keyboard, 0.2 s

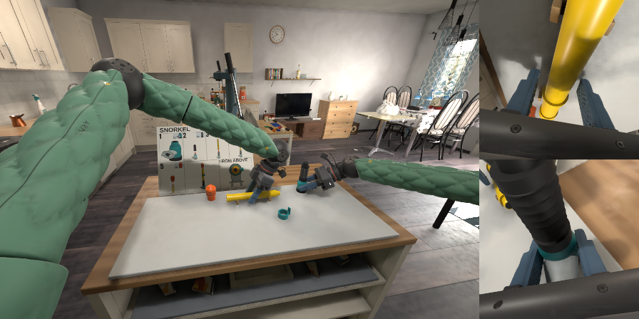R 262 425 667, -85 50 16, 19 0 98, 39. L 39 428 596, -47 88 -7, 16 0 -99, 47. Camera 465, 0 41 91, 100 0 0

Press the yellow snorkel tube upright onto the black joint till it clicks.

R> x38 L> x40
